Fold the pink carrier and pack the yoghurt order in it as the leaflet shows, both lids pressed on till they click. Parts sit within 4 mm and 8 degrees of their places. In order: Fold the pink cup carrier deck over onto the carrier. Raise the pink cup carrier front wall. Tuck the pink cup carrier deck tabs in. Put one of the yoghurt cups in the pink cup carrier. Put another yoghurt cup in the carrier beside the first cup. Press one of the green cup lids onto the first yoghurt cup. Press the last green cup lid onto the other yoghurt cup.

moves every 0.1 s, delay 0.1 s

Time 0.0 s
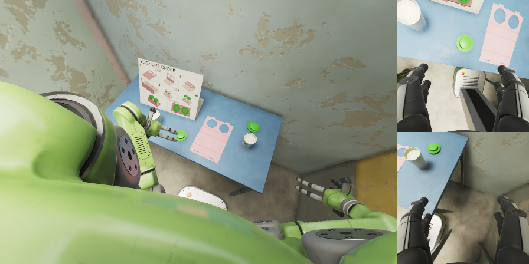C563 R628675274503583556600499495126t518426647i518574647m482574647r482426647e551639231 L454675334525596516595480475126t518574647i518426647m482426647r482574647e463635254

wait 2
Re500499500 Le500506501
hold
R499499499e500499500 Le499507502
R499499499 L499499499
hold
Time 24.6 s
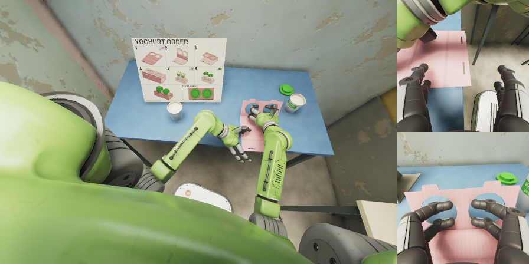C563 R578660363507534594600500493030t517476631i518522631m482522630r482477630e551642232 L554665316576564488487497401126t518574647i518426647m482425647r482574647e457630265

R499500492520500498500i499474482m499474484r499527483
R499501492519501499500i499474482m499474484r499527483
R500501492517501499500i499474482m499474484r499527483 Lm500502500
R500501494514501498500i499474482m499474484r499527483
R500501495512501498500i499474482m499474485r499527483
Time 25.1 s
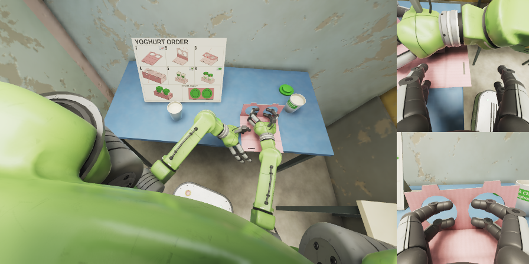C563 R578659359507507599600500493030t517476630i518522631m482522630r482477630e549646225 L554665316576564488487497401126t518574647i518426647m482426646r482574647e457630265

R500497495510501499500i499474482m499474485r499527483
R500491493509501499500i499474482m498474485r499527484
R499486491509501499500i498474482m498474484r498527483 Lm500502501
R499484488509500499500i498474482m498474484r498527483 Lm500502501
R499486487506500499500i498474482m498474484r498527483
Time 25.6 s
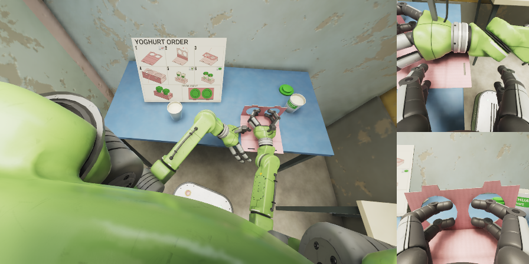C563 R578655356508491599600500492030t517476631i518522631m482522630r482477630e548647222 L554665316576564488487497401126t518574647i518426647m482426646r482574647e457630265

R499488488i498474482m498474484r498527483 L500502498498500500500
R498493494498500501500t502516490i498474482m498474484r498527482
R498498501493500501500i498474482m498474484r498527482
R499501506489500502500i498474482m498474484r498527482 Lm500502501
R500501507488500502500t499518491i498473483m498474485r498527483
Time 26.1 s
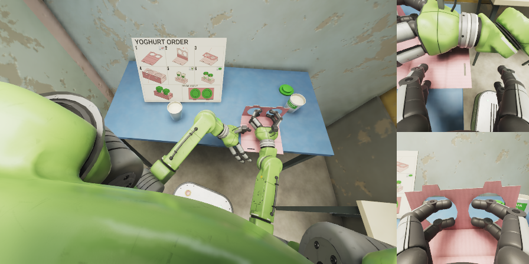C563 R577652354508497600600499492032t519474631i518523630m482522630r482477631e547646220 L554665316576564488487497401126t518574647i518426647m482426646r482574647e457630265

R501501508488500502500i498473482m498474484r498527482
R501503508487500502500i498473483m498474485r498527483
R501504509485500502500t501518490i498474483m498474485r498526483
R502504509484501502500i498475483m498475485r498526483 L499502499
R502505509484501501500t501519489i498472482m498483492r498525484
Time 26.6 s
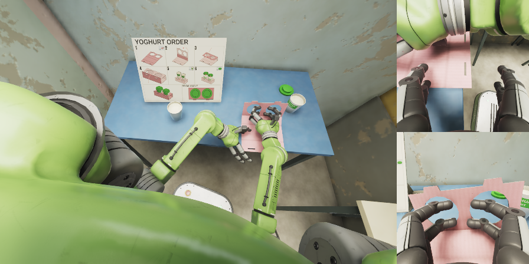C563 R578655359508525597600500492026t519480629i518522630m482501618r482488626e549644225 L554665316576564487487496401126t518574647i518426647m482427647r482574647e457630265

R501505507487500501500t500516492i498470482m500495501r498517491 Lm500500501
R501504505489500501500t500514493i498471482m500497503r498515493 Lm500499500
R501502503493500501500t500514492i498470480m500496501r498515492
R500500501t500510497i500487496m500489497r500522486
Rt500495507i500510510m500510509r500497503
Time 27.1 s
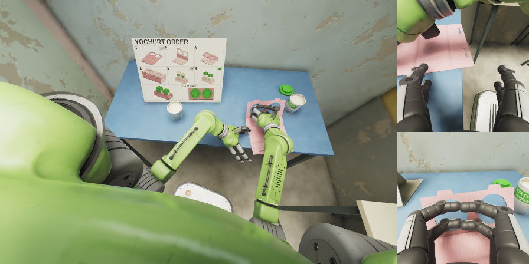C563 R578657361507537593600500492000t518490625i518503621m482503622r482491628e551643231 L554665316576564487487496401126t518574647i518426647m482427647r482574647e458630265

Rt500497506
Lm500499499
hold
R501497496t500496500i500506501m500506500r500495500 L500500499500500500500
R503493489t500491500i500510500m500510500r500490500
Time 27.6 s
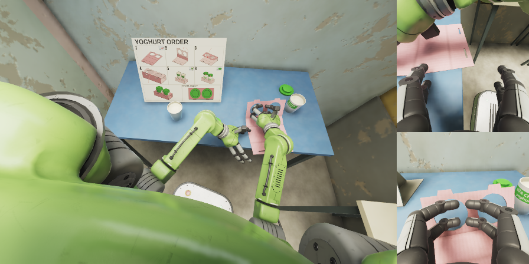C563 R579656360507537592600500492014t518485630i518515630m482514630r482485630e551643230 L554665316576564487486496401126t518574647i518426647m482426647r482574647e457630265

R504487486498499500500t500486500i500515500m500515500r500486500
R504479488495497500500t500484502i500517502m500517502r500483502
R505471493491495500500t500488503i500513503m500513503r500487503 L499499500
R505465497487492500500
R505464502484491500500 L500497500
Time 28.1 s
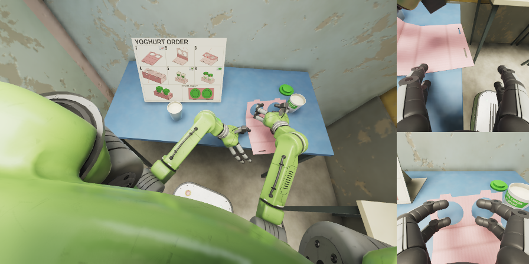C563 R581643356499550586600499501051t518466633i518533633m482533633r482467633e552641234 L554665316576564487487496401126t518574647i518426647m482426646r482574647e458630265

R506468507482492500500t500499500 L500494499
R506476513481495499500 L502491497
R506485519480497499500 L507489492
R505492523480498499500 L516489488500499500500
R504497526480499498500 L525493485500497500500
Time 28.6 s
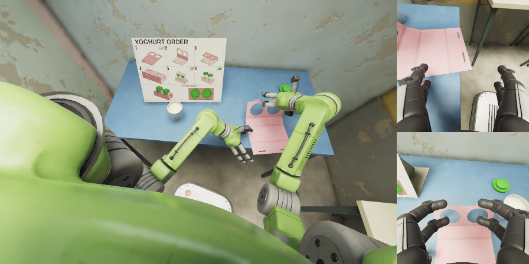C563 R584635365494577564600500508052t518466633i518534633m482534633r482466634e563629260 L559661313576564488488496401126t518574647i518426647m482426646r482574647e458629265

R504500527480500498500 L533498483500495500500
R504502528480500498500 L539500481500493499500
R504503525481500497500 L541500480500493499500
R504506521481501496500 L540500481500494500500
R504510517481501496500 L535500483500494500500
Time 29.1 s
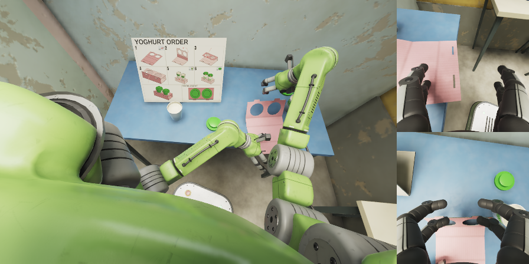C563 R586638377499594533600498508052t518466633i518534633m482534633r482466634e567610286 L579661303576565496499496400126t518574647i518426647m482426646r482574647e463629269

R504512514482501495500 L529501485500495499500
R503513511483501494500 L521503488500497499500
R503512509485501495500 L513506492
R502510507487500496500 L507509496
R502507505490500496500 L503509498
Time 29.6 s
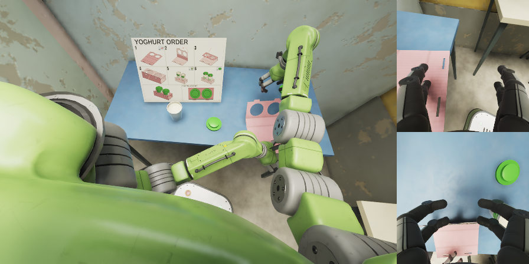C563 R589645382507600504599493509052t518466633i518534633m482534633r482466634e567592303 L588664299577564499503495400126t518574647i518426647m482426646r482574647e468630270

R501504502494500497500 L500507499
hold
R499500499
Lm500501501
hold
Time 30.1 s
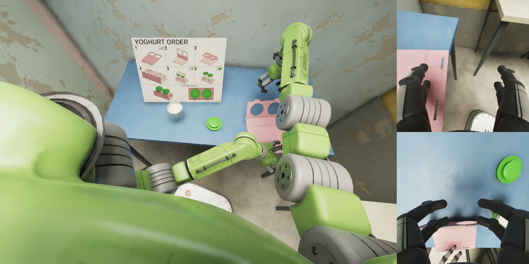C563 R589646382509600501599491509052t518466633i518534633m482534633r482466634e567587307 L588665299577564500503497400126t518574647i518426647m482425646r482574647e469630270

hold
R501512494500501500500t500503498i500499499m500499499r500501499
R503523488t500506498i500493498m500493498r500507498
R504527482t500502498i500498498m500498498r500501498
R504520479t500502500i500495499m500495499r500504499e500531481 Lm500501500
R502510476t500509496i500486493m500486493r500514493e499528481
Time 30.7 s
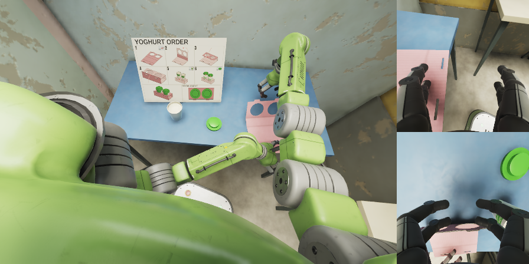C563 R590654377509600501599491508044t518470631i518530631m482530632r482470632e567598300 L588665299577564500503497400126t518574647i518426647m482426647r482574647e469630270

R501497476t500500499i500501499m500501499r500500499e499521483
R501485478t500497500r500495500e500509484 Le501500501
R501480478r500490503
R501479478r500493501
R501482476 Lm500502501
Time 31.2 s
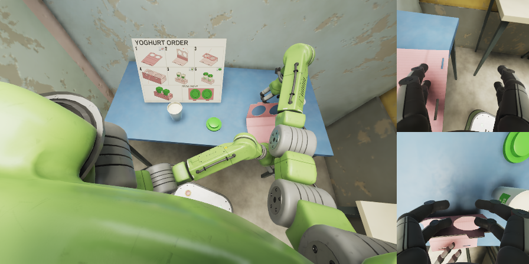C563 R591651366509600502599491508044t518470630i518530630m482530630r482469631e566605291 L588666299577564500503497400126t518574647i518426647m482426646r482574647e469631270

R502485474
R502488473
R502493471r500501500
R502498470
R502503470
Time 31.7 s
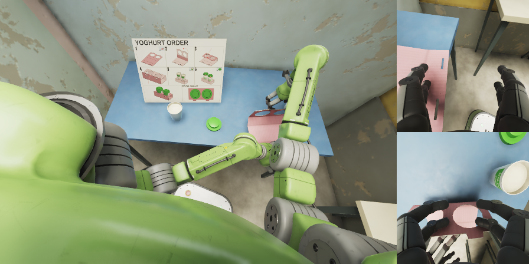C563 R592645352509600502599491508045t518469630i518530630m482530630r482467631e566608280 L588666300577564500503497400126t518574647i518426647m482426647r482574647e469631270

R502507472r500502500
R501513474
R501518477r500502500
R501521481
R501521485
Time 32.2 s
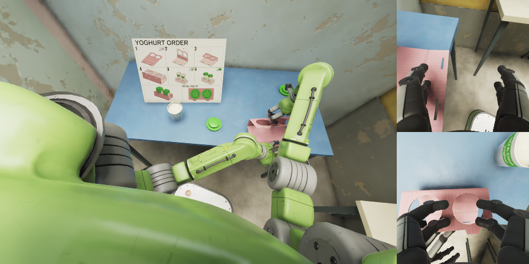C563 R593651339509600501599491508045t518469630i518530630m482530630r482469631e564615269 L588666300577564500503497400126t518574647i518426647m482426646r482574647e469631271

R501520490r500501500
R500517493
R500513495 Lm500503501
R500509497r500501500
R500505498
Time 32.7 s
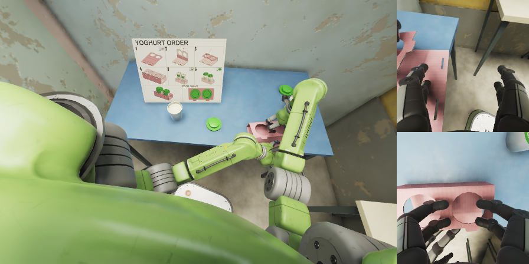C563 R594660335509600501599491508045t518469630i518530630m482530630r482470630e563620265 L588666300577564500503497400126t518574647i518426647m482426646r482574647e469631271

hold
Rr500501501
hold
Rr500500501
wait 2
L499499499
L497497498
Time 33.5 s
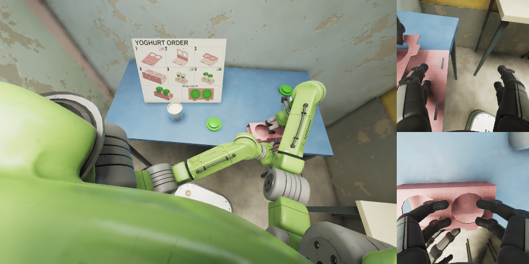C563 R594661334509600501599491508045t518469630i518530630m482530630r482470631e563620265 L588666300577564500503497400126t518574647i518426647m482426646r482574647e469631271

Rr500499500 L486496495
L474496491m500500501
L463495489500500501500m500498500
L458493490500500502500m500498499
Rr500499501 L455490494500500504500
